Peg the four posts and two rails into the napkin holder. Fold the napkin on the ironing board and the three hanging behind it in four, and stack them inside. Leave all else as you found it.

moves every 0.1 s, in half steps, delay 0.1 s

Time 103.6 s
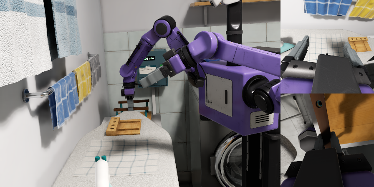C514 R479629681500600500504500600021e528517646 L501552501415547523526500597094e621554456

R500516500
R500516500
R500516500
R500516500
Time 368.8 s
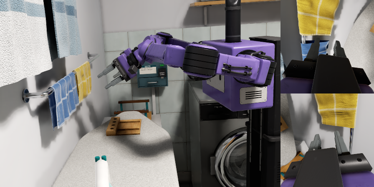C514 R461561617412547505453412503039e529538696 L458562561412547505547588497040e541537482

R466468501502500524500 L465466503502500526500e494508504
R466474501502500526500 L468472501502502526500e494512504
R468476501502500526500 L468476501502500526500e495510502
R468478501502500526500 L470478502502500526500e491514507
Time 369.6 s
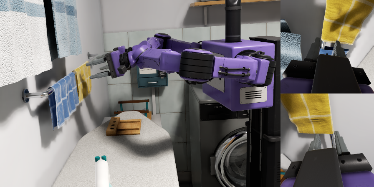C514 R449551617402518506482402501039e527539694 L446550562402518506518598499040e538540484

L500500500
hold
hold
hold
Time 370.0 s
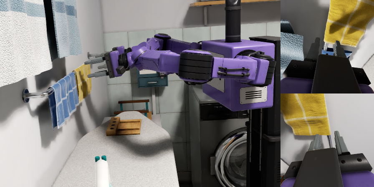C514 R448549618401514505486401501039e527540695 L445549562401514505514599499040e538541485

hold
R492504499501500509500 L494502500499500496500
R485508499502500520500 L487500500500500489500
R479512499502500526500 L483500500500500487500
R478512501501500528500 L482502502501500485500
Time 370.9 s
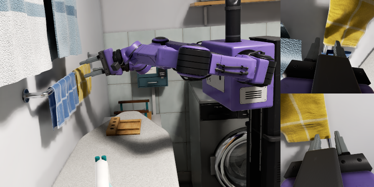C514 R442551618401491506509400500039e524545693 L440549562403525505525597498040e537538487

R478506501502500518500 L478506501
R474500502 L477508500499500496500
R474496502 L474510502
R474494502 L474510502
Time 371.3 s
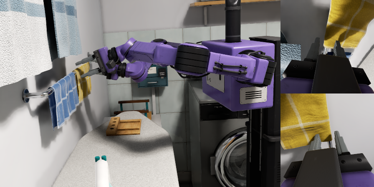C514 R438552618402479506521402499039e522547691 L437550562405531506531595498040e536536490

R474496502e495482490 L474510502
R474496502e495482490 L474510502
R481498500e496486492 L483508500
R491500501e499496497 L492506499
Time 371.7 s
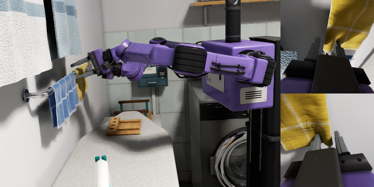C514 R434551618402479506521402499039e521544689 L433551563405531505531595498040e534537493

Re501494498
hold
hold
hold
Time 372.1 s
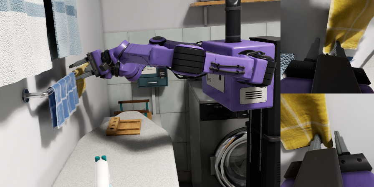C514 R432551618402479506521402499039e521543689 L431552563405531505531595498040e534538493

hold
hold
hold
hold
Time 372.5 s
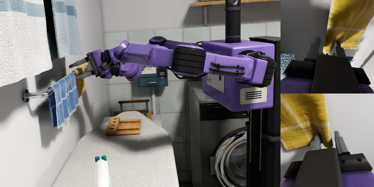C514 R432551618402479506521402499039e521543689 L431552563405531505531595498040e534538493

hold
hold
hold
hold
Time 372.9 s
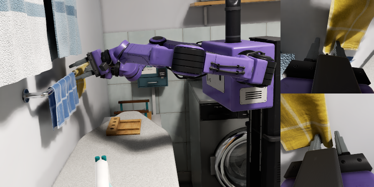C514 R432551618402479506521402499039e521543689 L431552563405531505531595498040e534538493

hold
hold
hold
hold
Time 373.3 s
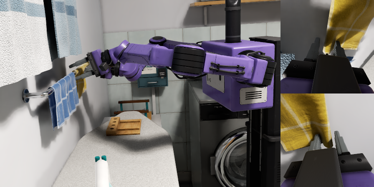C514 R432551618402479506521402499039e521543689 L431552563405531505531595498040e534538493

hold
hold
hold
hold
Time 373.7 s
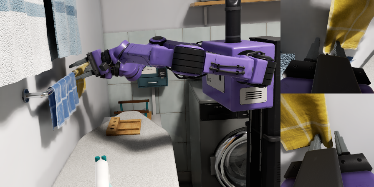C514 R432551618402479506521402499039e521543689 L431552563405531505531595498040e534538493

hold
hold
hold
hold
hold
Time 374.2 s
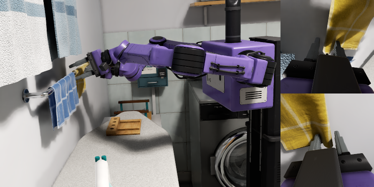C514 R432551618402479506521402499039e521543689 L431552563405531505531595498040e534538493

L498502499
R500502500501500498497 L498504499500500500497
L498504499500500500497
R500500500498500499497 L500502500500500500497
hold
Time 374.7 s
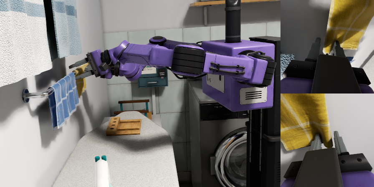C514 R432551618402480506520402498037e521543689 L431552563405531505531595498037e534538493

R500502500500500500497 L500502500500500500497
hold
R500502500500500500497 L500502500500500500497
hold
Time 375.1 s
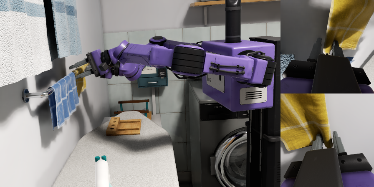C514 R432551618402480506520402499031e521543689 L430552563405531505531595498032e534538493

R500502500500500500497 L500502500500500500497
hold
R501502498500500500497 L500502500500500500497
hold
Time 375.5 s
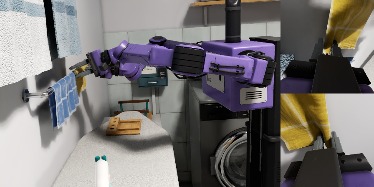C514 R432551618402480506520402499025e521543689 L430552563405531505531595498026e534538493

R500502500500500500497 L502502501500500500497
R500502500
R500504500500500500497 L500500500500500500497
hold
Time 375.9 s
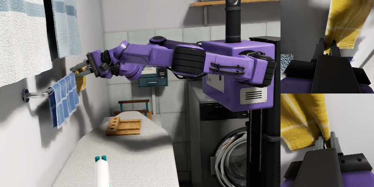C514 R432550618402480506520402499020e521543689 L431552563405531505531595498020e534538493

R498504499500500500497 L498498499500500500497
R498504499500500500497
R497504501500500500497 L498498499499500502497
R497504501500500500497
L498498499499500502497
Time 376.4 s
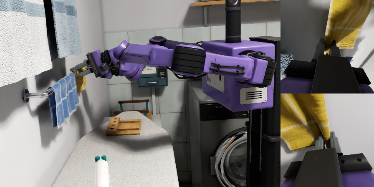C514 R432550618402480506520402499019e521543689 L431552563405532505531595498019e534538493

L498498499499500502497
L498498499499500502497
hold
L500498500499500502497
R502504501 L502498501499500502497
R506504500 L506496500499500502497
R509506499499500497497 L509496499498500499497e502502494
R511506500501500498497 L511494500498500499497
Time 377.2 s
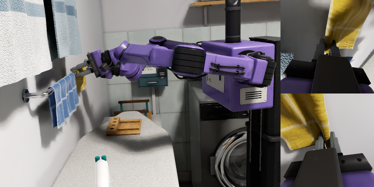C514 R433550618402480506520402499018e521543689 L431552563405531505531595499018e534538493

R513506500500500500497 L513494500
R515506499500500500497 L515492499
R515506499500500500497 L515494501499500502497
R515506501501500498497 L513494500499500502497
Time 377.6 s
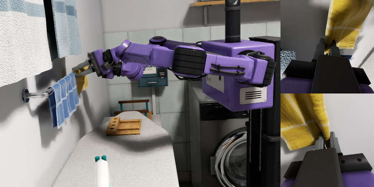C514 R434551618402480506520402499018e521543689 L433552563405532505532595498018e534538492

R515506501501500498497 L513492500499500502497
R515506501501500498497 L515492499499500502497
R515506501500500500497 L513492498499500502497
R510506501500500500497 L509496499499500502497
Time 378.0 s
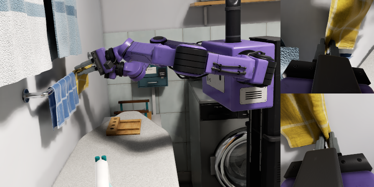C514 R437551618402480505520402499015e522543690 L436550563405531505531595498015e535537491

L502506501500502500497
R501504498500500500497 L500508500500500500497
L500506500500500500497
R503500499500500500497 L502504501500500500497
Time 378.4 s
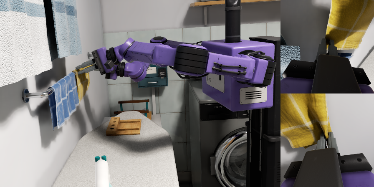C514 R438552618402480506520402499010e522544691 L436550563405531505531595498007e535537490

hold
L500502500500500500497
hold
hold
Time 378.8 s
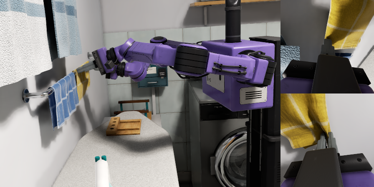C514 R438552618402480505520402499009e522544691 L436550563405531506531595498000e535537490

hold
hold
hold
hold
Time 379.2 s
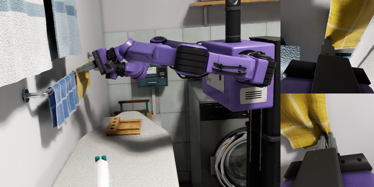C514 R438552618402480505520402499009e522544691 L436550563405531505531595498000e535537490

hold
hold
hold
hold
L500504500500500506540
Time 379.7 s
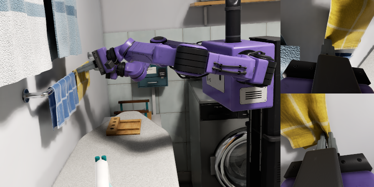C514 R438552618402480505520402499009e522544691 L436550563405531505531595498000e535537490

L503504499502500513500
L503506499500500517500
L503504499502500518500
L500504500500500517500
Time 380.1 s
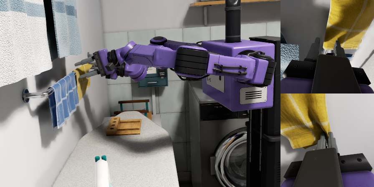C514 R438552618402480505520402499009e522544691 L436550563403525506525597499040e536538489

L500504500500500517500
L493506502500500513500
L485506501
L477506500
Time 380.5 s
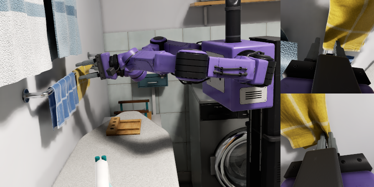C514 R438552618402480505520402499009e522544691 L436551563401515506515599499040e535541489

L474506502
L476506502
L478504503
L485504501
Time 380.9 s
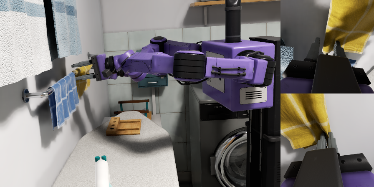C514 R438552618402480506520402499009e522544691 L431552563401514506514599499040e534541491

hold
hold
L501502498500500500495
hold
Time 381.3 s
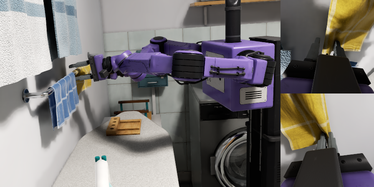C514 R438552618402480505520402499009e522544691 L429552563401514506514599499040e533541492

hold
L500502500500500500495
hold
L502502501500500500495
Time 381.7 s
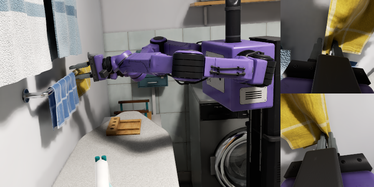C514 R438552618402480505520402499009e522544691 L429552563401514506514599499030e533541492

hold
L500500500500500500495
L500500500
L500502500500500500495
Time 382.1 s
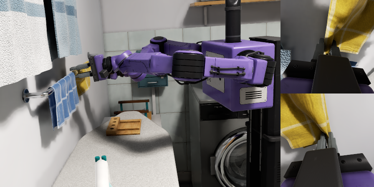C514 R438552618402480505520402499009e522544691 L430552563401514506514599499020e533541492

hold
hold
hold
L498500499500500500495
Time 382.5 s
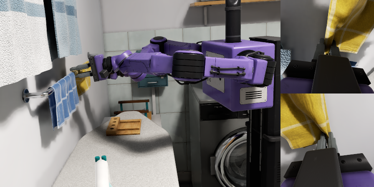C514 R438552618402480505520402499009e522544691 L430552563401514506514599499018e533541492

hold
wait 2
L502500501
L504500499
L507500498
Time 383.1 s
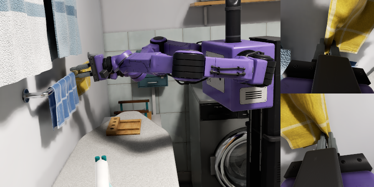C514 R438552618402480505520402499009e522544691 L430552563401514506514599500018e533541492

L511500500e502504494
L513498500
L513498498
L513498498
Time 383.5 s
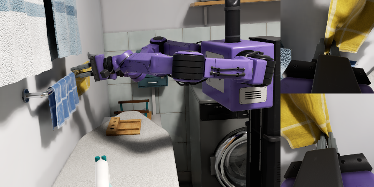C514 R438552618402480506520402499009e522544691 L430552563401514506514599499018e534542491

L513498500
L513498500
L511498500
L511498500
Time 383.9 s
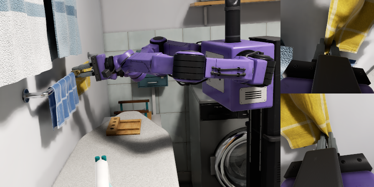C514 R438552618402480505520402499009e522544691 L432552563401514506514599499018e534542490

L513498500
L513498500
L511498500
L511498500
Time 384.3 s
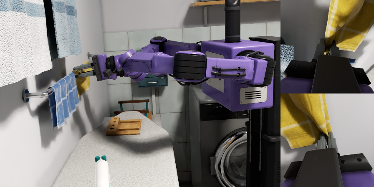C514 R438552618402480505520402499009e522544691 L433551563401514506514599499018e534542490

L511498500
L513498500
L513498500
hold
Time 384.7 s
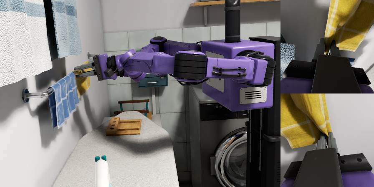C514 R438552618402480505520402499009e522544691 L434551563401514506514599499017e535541489

L506500500499500502495
L503502499500500500496
L504504499
L503502499500500500497
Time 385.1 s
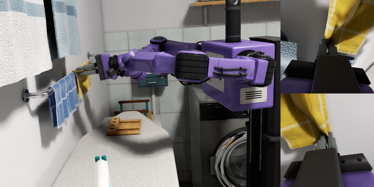C514 R438552618402480505520402499009e522544691 L436551563401514506514599499009e535541489

hold
L500502500500500500497
hold
hold
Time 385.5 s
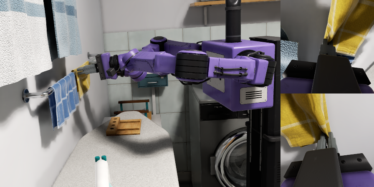C514 R438552618402480505520402499009e522544691 L436551563401514506514599499002e535541488

L498504499500500500505
hold
hold
hold
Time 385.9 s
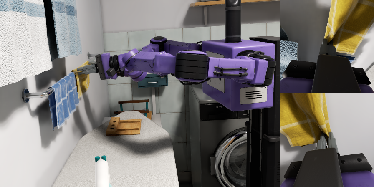C514 R438552618402480505520402499009e522544691 L436551563401513506513599499003e535541488

hold
hold
hold
hold
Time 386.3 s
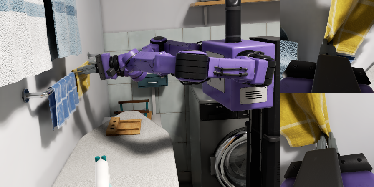C514 R438552618402480505520402499009e522544691 L436551563401513506513599499003e535541488

hold
hold
hold
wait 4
R502498501499498496495 L500500500499498497490
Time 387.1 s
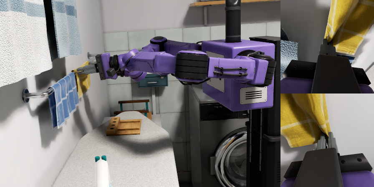C514 R438552618402480505520402499009e522544691 L436551563401514506513599499003e535541488

R504494499499496491495 L503496499499496496500
R509486499499498485500 L506488500499498491500
R513482498499500478500 L511484500500500487500
R518476498498502474500 L516480497499502485500
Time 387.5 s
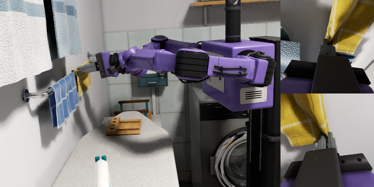C514 R439551618401485504515401500008e524542692 L437550563401516504516599499002e535540489

R523476495500502470500 L520480496500502483500
R527476497499502468500 L525480496500502483500
R529478495499502468500 L526480498500502481500e510478495
R529480495497502467500 L528482497499500478500e510478497
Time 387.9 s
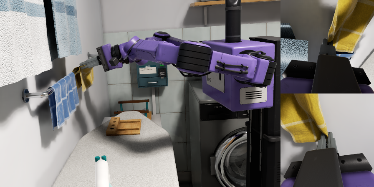C514 R443546617400503505497400500007e526537693 L440546562404526505526597499002e537535488

R530482493497500465500 L529484495497500478500
R532484494498500463500 L532484494498500476500
R534486493499500461500 L534486493498500474500
R540486488497500461500 L538484488499500472500
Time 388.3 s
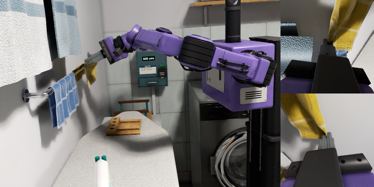C514 R448542616403525506476403501002e528532693 L445542561408539505539592498002e539531487

R544486483497500459500 L542486483500500470500
R548488478498500457500e500464477 L546486478499500468500
R551488475499500455500e497462472 L551488475497500467500
R552492472498500457500e498462470 L552490473497500467500
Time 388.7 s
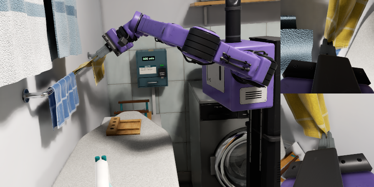C514 R457539613414551505449414503002e529526690 L454539558418557505557582497002e542526486

R553496470497500459500e499460468 L553496470499500468500
R553502463496500463500e499464468 L554502466498500470500
R552508459497498467500e497468465 L556510460499498472500
R551520450498496470500e494472462 L558520450499496472500
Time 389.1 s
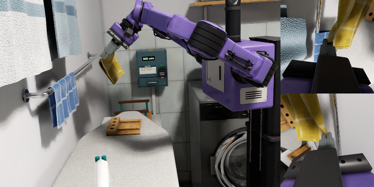C514 R467538607430571504429430504002e528519685 L464538552430572504572570496002e546522483

R551528444499496472500e489476458 L559530440499494472500
R550538435499494472500 L562538432499492472500
R548544428498492474500 L563546429498492474500e539512454
R547550425500490475500 L564550425498490474500e542518453
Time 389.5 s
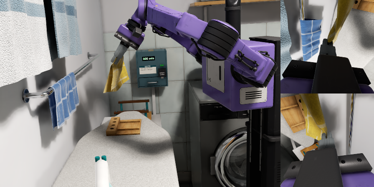C514 R476543597443582501418443502002e527514677 L475543542443582502582557498002e552522477

R547552425500490477500 L566554426498490474500e546522453
R548552430500492477500 L565554427500490475500e549520456
R549552432500492477500 L565554429500490477500e551522456
R551554431502490477500 L567556430500490477500e553526457
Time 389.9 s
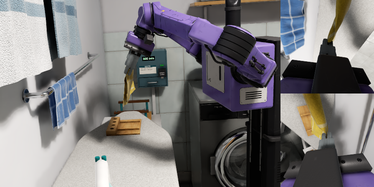C514 R485552583456590499410456497002e523513668 L487552528456590499590544503002e561526468

R552556429501490479500 L569560429502490477500e557532458
R553562427500490481500 L572564428502490477500e563538458
R553564427500490481500 L572568428501490479500
R548566434500490481500 L567570434501490479500
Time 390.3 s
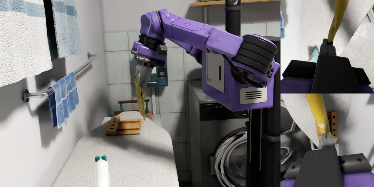C514 R494562570469595497405469491002e519514657 L500562516469595498595532509002e572532460

R545564444502492482500 L562566443500490481500
R535560459502492482500e480528459 L550562458502492482500
R528554474501494484500e480532472 L541556474502492482500
R522550484501494484500 L532552486502494482500
